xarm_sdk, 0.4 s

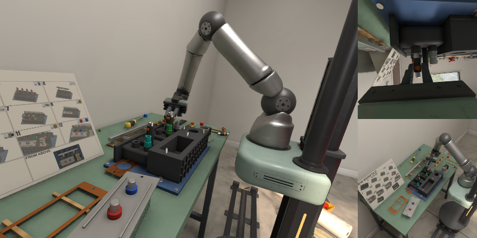R 447 79 119, -13 91 -39, -99 -14 -1, 19. Base. Camera 135 757 311, 35 -90 -26, -91 -39 12
arm.set_servo_cartesian([446.5, 79.3, 118.9, -178.1, 66.8, -80.0])
arm.set_gripper_position(150)
base.move(0.0, 0.0, 0.0)

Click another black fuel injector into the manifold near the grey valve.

arm.set_servo_cartesian([446.6, 80.8, 101.0, -178.2, 66.8, -80.0])
arm.set_gripper_position(3)
